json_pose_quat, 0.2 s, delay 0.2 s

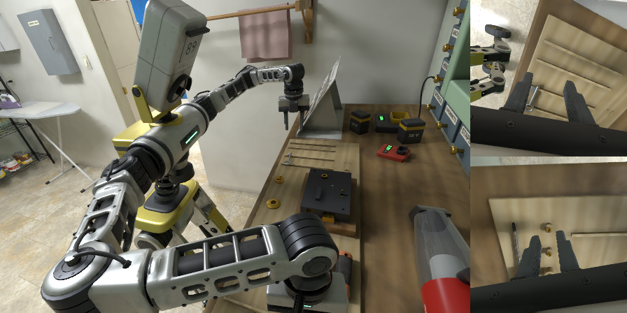R 479 -364 67, 0 0 -100, -99 -12 0, 23. L 384 314 111, 0 0 -100, 100 10 0, 45. Base. Camera 491 -573 539, -33 79 -52, 94 31 -14
{"right": {"position": [0.479, -0.364, 0.067], "rotation": [0.000, 0.749, -0.663, -0.001], "gripper": 0.023}, "left": {"position": [0.384, 0.314, 0.111], "rotation": [0.001, 0.672, 0.740, 0.000], "gripper": 0.045}, "base": [0.000, 0.000, 0.000]}

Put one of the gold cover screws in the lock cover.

{"right": {"position": [0.479, -0.365, 0.041], "rotation": [0.001, 0.749, -0.663, -0.001]}}
